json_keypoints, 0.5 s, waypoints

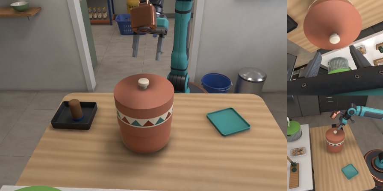R 640 -276 360, 43 -21 -88, 43 90 0, 70. Camera 1308 -346 705, -79 7 -61, 11 99 -3
{"arm": {"points": [588.2, -251.5, 465.1, 620.3, -316.8, 359.6, 659.3, -235.6, 359.6]}}

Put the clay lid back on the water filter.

{"done": true}
